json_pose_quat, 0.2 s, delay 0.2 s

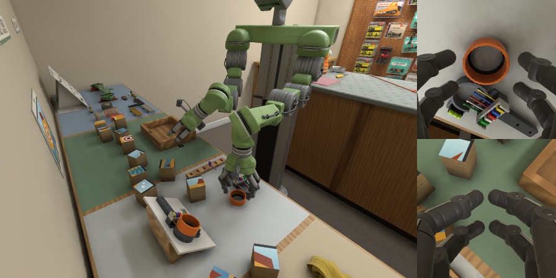R 674 -120 1024, 32 -64 -70, -89 -45 0, 4, tips 18 -10 146, 18 10 147, -18 10 146, -18 -10 147. L 698 207 934, 0 0 -100, 30 -96 0, 61, tips 18 39 147, 18 -39 147, -18 -39 146, -18 39 147. Base. Camera 1165 448 1430, -68 -54 -50, -62 79 0
{"right": {"position": [0.674, -0.120, 1.024], "rotation": [0.203, 0.786, -0.485, 0.326], "gripper": 0.004, "thumb": [0.018, -0.010, 0.146], "index": [0.018, 0.010, 0.147], "middle": [-0.018, 0.010, 0.146], "ring": [-0.018, -0.010, 0.147]}, "left": {"position": [0.698, 0.207, 0.934], "rotation": [0.002, -0.989, -0.150, 0.001], "gripper": 0.061, "thumb": [0.018, 0.039, 0.147], "index": [0.018, -0.039, 0.147], "middle": [-0.018, -0.039, 0.146], "ring": [-0.018, 0.039, 0.147]}, "base": [0.000, 0.000, 0.000]}

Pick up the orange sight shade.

{"right": {"rotation": [0.204, 0.786, -0.484, 0.326], "middle": [-0.018, 0.010, 0.147]}, "left": {"position": [0.699, 0.207, 0.911], "rotation": [0.001, -0.989, -0.149, 0.000], "gripper": 0.062}}
